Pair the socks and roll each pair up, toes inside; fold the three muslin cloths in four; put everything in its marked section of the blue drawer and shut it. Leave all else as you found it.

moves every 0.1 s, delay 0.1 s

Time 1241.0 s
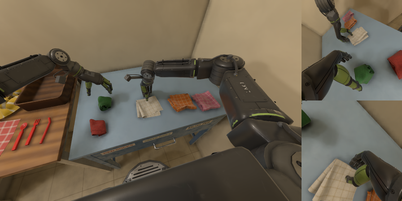C552 R494626356510594466473535590038t515520624i521573625m504573625r488573622l473575610e568556327 L430607346492600497404491473096t515509624i521398625m504398625r487397621l472398604e389549273 E485552

R505480499505495502500
R505480498505494502500
R505483498504494501500
R505486497503494501500
R504488497502495501500
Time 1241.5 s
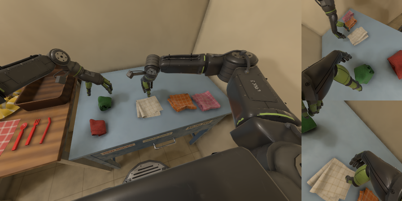C552 R496617356510596475464527589038t515520624i521573625m504573625r488573622l473575610e574552326 L430607346492600497404491473096t515509624i521398625m504398625r487397621l472398604e389549273 E485552

R503492498502496501500
R502495498
hold
hold
hold
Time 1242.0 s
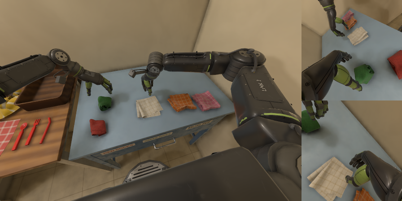C552 R497613356510597478458524588038t515520624i521573625m504573625r488573622l473575610e577551325 L430607346492600497404491473096t515509624i521398625m504398625r487397621l472398604e389549273 E485552

R502499499500499500500t500504500i500498500m500499500r500498500l500498500 L503499498t500488500i500514500m500513500r500513500l500508504
R504498500501497500500t501514498i500493499m500496499 L505499497
R507497500501495501500t500506499i500497499m500498499 L509499496t500489500i500512500m500512500r500512500l501509504
R510496500501494501500t501515497i500492499m500495499 L513499496500499500500t500490499i500512500m500512500r500512500l501511502
R513496500501492501500t500493501i500503501m500500501 L517500495t500488500i500513500m500512500r500512500l500511502
R515495501501490501500i500503501m500501501e515496494 L520500493500499500500t500488500i500512500m500512500r500512500l500513500e502501502
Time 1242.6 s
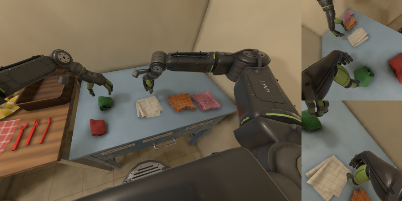C552 R500613356511597480453523585023t515531623i521568624m504570624r488571622l473573610e580551324 L434607345492600497404491473065t515494625i521415625m504413625r487413622l473410609e389549273 E485552

R518495501502488501500 L525500492501499500500t500489500i500510500m500512500r500512500l500511500e503496503
R520495501502486502500 L529501491501498500500t500490500i500505500m500505500r500505500l500509500
R521495501502485502500 L531501490t500498500i500504500m500505500r500505500
R522496501502485502500 L532502490500499500500t500497500r500502500
R521497501501484502500 L532503490500498500500t500497500i500502500m500501500
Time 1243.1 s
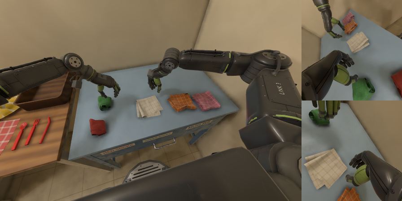C552 R511610357513598487431518570033t515523624i521571625m504571625r488571622l473573610e593550317 L449608341492600497405491470035t515479625i521429625m504429625r487428622l472427609e391546275 E485552

R521497501501484501500 L532504490t501485497i499508498m500503499
R520498501502485501500 L532505490501499499500t500495499i500502500m500502500
R519499501501485502500 L532505490501499499500t499502500i500498500m499500500e511497510
R518499501501485502500 L532506489500498499500m500499501e513496511
R518500501501485502500 L531506490e514496511
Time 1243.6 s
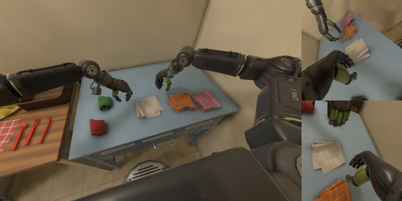C552 R521610359513599492415515550033t515523624i521571625m504571625r488571622l473573610e600552313 L465611337492600497406492468025t515472623i521433625m504431625r487430622l472427609e395546279 E485552

R518502500501484502500 L529508489500499499500
R517500500501484502500 L527507491501498499500
R516500500501485502500 L525510491
R514501500500485502500 L522511491
R514502499500485501500 L518512492500499500500
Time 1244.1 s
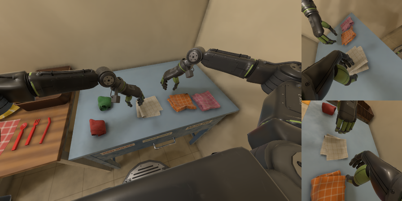C552 R531611360510600498403510521033t515523624i521571625m504571625r488571622l473573610e606554308 L482616332493600497407493465031t515476624i521430625m504430626r487430622l472427609e404545286 E485552

R512502499501485501500 L516512493
R510502499501486501500 L512511494501499500500
R508502498500489501500 L509510494e507501504
R506501498500491501500e498499502 L507508495e507501504
R505500499500493501500 L504506496e505502503
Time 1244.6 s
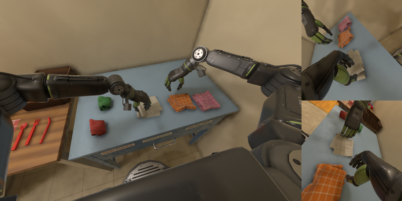C552 R537612360508600500400508499033t515523624i521571625m504571625r488571622l473573610e606556307 L489622329493600498407493464031t515476624i521430625m504430626r487430622l472427609e408546288 E485552

R503499499500495500500 L503504498500499499500e503503502
R501500498500497500500 L501503498e504502502
R500499498 L500501498e502500501
L500499498e502501501
Le501503501
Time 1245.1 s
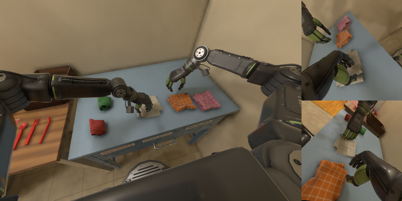C552 R539612360507600501401507490033t515523624i521571625m504571625r488571622l473573610e606556308 L491625328494600497407493463031t515476624i521430625m504430626r487430622l472427609e410546289 E485552

R499500499
hold
hold
hold
L499500499
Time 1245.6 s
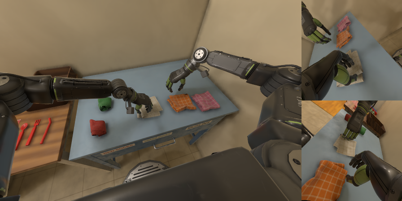C552 R539614360507600501401507490033t515523624i521571625m504571625r488571622l473573610e606556308 L491626328494600497407493463031t515476624i521430625m504430626r487430622l472427609e409548289 E485552

L499502499
L499504499
L499505499
L499506499
L499506498
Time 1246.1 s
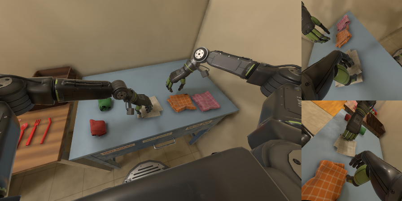C552 R539614360507600501401507490033t515523624i521571625m504571625r488571622l473573610e606556308 L491628328494600497407493463031t515476624i521430625m504430626r487430622l472427609e410549290 E485552

L498506498
L498505499
L499503499
L499502499
hold
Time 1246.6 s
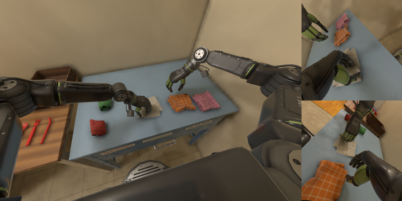C552 R539614360507600501401507490033t515523624i521571625m504571625r488571622l473573610e606556308 L490632328494600497407493463031t515476624i521430625m504430626r487430622l472427609e410552290 E485552

L499500499
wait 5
L499499498
hold
hold
hold
L498499498t500496500i500504500m500506499r500505500l500505500
L497499498
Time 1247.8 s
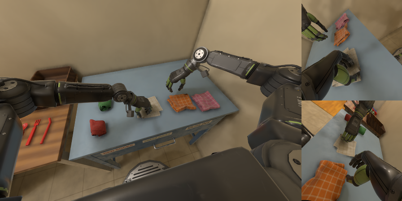C552 R539614360507600501401507490033t515523624i521571625m504571625r488571622l473573610e606556308 L490632328494600497407493463029t515475624i521431625m504432625r487431622l472428610e409552289 E485552

L496499498t500496500m500505500r500505500l500505500
L497499498t500496500i500504500m500504500r500505500l500506500
L497499498i500504500m500504500r500505500l500506500
L497499498500500501500t500497500i500504500m500505500r500505500l500506500
L497499498t500497500i500504500m500505500r500505500l500506500
